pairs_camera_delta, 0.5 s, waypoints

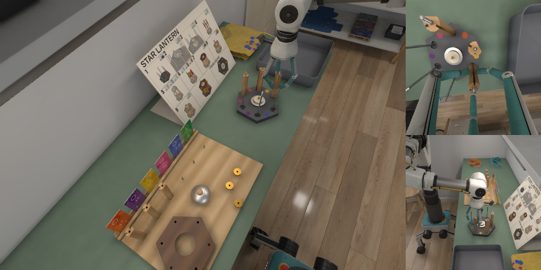R 279 -192 817, 14 51 85, 92 -38 8, 16, tips 0 -15 199, 12 8 199, -13 7 199. Base. Camera 706, -8 -52 -85

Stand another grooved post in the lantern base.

position x=-1 y=+2 z=+3 rotation rx=-0.2 ry=-0.5 rz=-0.9 grip=-15 thumb thumb_x=+0 thumb_y=+14 thumb_z=-4 index index_x=-21 index_y=-14 index_z=-10 middle middle_x=+21 middle_y=-12 middle_z=-9 | base forward=+0 left=+0 turn_left=+0.0
